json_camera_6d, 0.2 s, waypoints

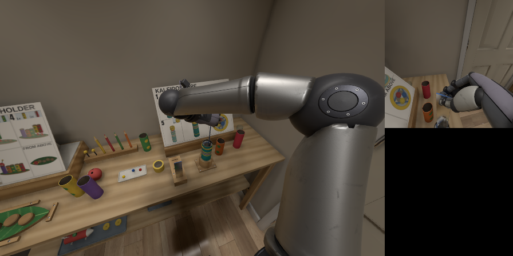R 73 -33 491, 18 14 97, 96 21 -20, 0, tips 12 34 105, 20 44 105, 5 46 105, -9 37 47. Base. Head -19 39. Camera 578, 0 -77 -64
{"arm": {"position": [0.073, -0.033, 0.491], "rotation": [0.234, -0.967, 0.100, 0.956, 0.211, -0.203], "gripper": 0.000, "thumb": [0.012, 0.034, 0.105], "index": [0.020, 0.044, 0.105], "middle": [0.005, 0.046, 0.105], "ring": [-0.009, 0.037, 0.047]}, "base": [0.000, 0.000, 0.000], "head": [-0.327, 0.687]}

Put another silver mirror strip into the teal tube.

{"arm": {"position": [0.074, -0.027, 0.496], "rotation": [0.237, -0.966, 0.100, 0.956, 0.214, -0.203], "gripper": 0.000, "thumb": [0.015, 0.046, 0.101], "index": [0.018, 0.038, 0.103], "middle": [0.005, 0.041, 0.103], "ring": [-0.009, 0.037, 0.047]}, "base": [0.000, 0.000, 0.000], "head": [-0.327, 0.687]}
